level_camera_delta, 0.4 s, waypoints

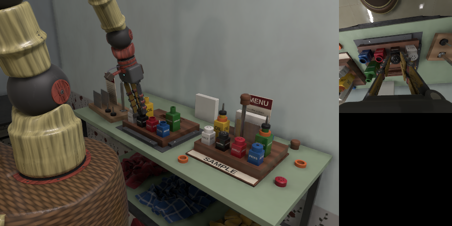R -110 352 936, 20 97 16, -65 0 76, 30. Base. Camera 460, 0 37 93, 100 -1 0

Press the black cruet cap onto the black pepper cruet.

R505507503497500503491
